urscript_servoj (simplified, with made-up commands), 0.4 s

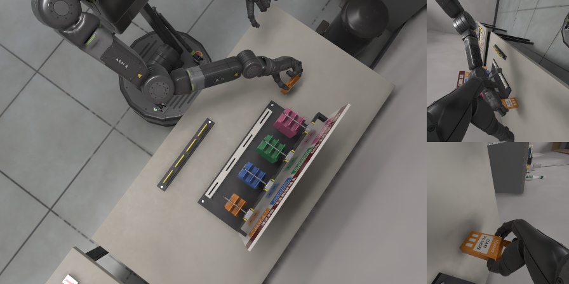R joints 46 -2 -71 59 16 -27 -30, 569 141 90, 74 -5 -67, 6 100 0, 52, tips 15 14 124, 23 81 125, 6 80 125, -10 40 64, -21 39 58. L joints 6 81 -36 130 66 -21 -60, 359 243 201, 66 0 -75, 0 100 0, 96, tips 15 12 123, 24 -106 124, 7 -107 125, -10 -40 65, -21 -39 59. Torso joints 393. Base. Camera 572 -341 1302, -8 11 -99, 80 60 0
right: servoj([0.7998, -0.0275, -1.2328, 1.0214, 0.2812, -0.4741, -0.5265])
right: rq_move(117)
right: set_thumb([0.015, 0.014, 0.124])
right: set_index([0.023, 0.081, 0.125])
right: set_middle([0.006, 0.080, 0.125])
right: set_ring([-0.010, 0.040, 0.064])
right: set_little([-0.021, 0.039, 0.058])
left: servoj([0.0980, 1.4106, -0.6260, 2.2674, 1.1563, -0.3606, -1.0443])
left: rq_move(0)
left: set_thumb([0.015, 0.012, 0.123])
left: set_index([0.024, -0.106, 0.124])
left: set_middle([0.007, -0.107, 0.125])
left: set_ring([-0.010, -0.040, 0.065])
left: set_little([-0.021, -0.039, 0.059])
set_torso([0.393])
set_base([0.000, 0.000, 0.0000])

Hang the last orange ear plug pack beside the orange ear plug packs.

right: servoj([0.8107, 0.0029, -1.2299, 1.0878, 0.2980, -0.5171, -0.5267])
right: rq_move(159)
right: set_thumb([0.016, 0.028, 0.122])
right: set_index([0.023, 0.073, 0.124])
right: set_middle([0.006, 0.071, 0.123])
right: set_ring([-0.010, 0.040, 0.059])
right: set_little([-0.020, 0.040, 0.054])
left: servoj([0.0979, 1.4104, -0.6258, 2.2678, 1.1550, -0.3612, -1.0431])
left: set_thumb([0.016, 0.012, 0.123])
left: set_middle([0.007, -0.106, 0.125])
left: set_ring([-0.010, -0.040, 0.066])
left: set_little([-0.021, -0.039, 0.060])
set_base([0.000, 0.000, 0.0001])
